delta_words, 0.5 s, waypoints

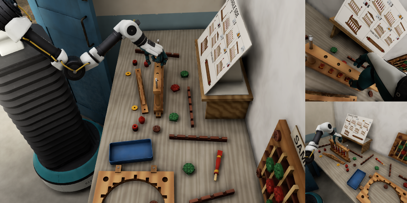R -37 824 1032, -1 100 -1, 100 1 -8, 47, tips 15 16 124, 23 77 126, 7 78 125, -10 40 66, -22 39 60. Base. Camera 1024, -5 73 68, 100 6 0

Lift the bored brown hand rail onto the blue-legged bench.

R right 10 down 18 away 7 ccw 2 close 1t500500500m500499500r500500500l500500500 B500500500
